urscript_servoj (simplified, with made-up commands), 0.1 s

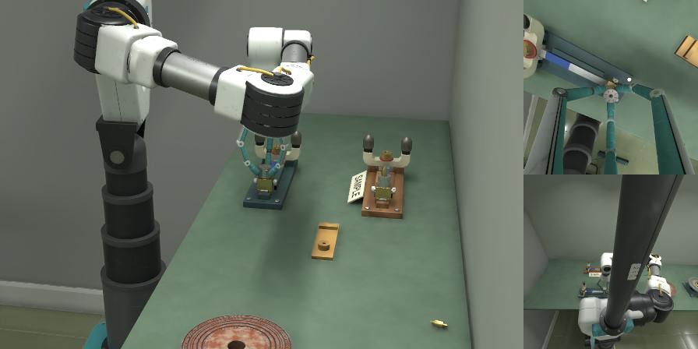R joints 80 31 -87 122 -100 93 10, 334 -21 79, 0 1 -100, -16 -99 -1, 22, tips 0 -17 198, 15 8 199, -16 9 199. Torso joints 373. Base. Camera 449 -1691 795, -7 91 -40, 100 7 -1
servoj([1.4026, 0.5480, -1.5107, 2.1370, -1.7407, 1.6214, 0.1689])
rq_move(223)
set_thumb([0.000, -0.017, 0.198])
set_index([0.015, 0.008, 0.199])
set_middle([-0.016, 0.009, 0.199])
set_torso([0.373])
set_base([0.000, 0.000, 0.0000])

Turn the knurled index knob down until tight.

servoj([1.3635, 0.5445, -1.4679, 2.1382, -1.7591, 1.6607, 0.8228])
rq_move(244)
set_thumb([0.000, -0.009, 0.196])
set_index([0.000, 0.004, 0.194])
set_middle([-0.003, 0.001, 0.194])
set_base([0.000, 0.000, -0.0001])
